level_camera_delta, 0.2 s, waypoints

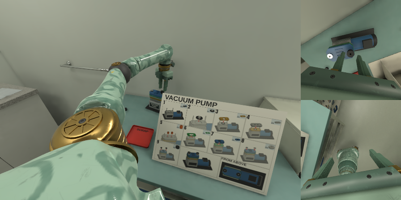R 398 328 -91, 0 100 0, 39 0 -92, 110. L 79 330 645, 0 100 1, 55 1 -83, 36. Base. Head 67 33. Camera 1352, 0 55 84, 100 0 0

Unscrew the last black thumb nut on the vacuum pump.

R500500500 L500508500500485500500 B500500500 E498500
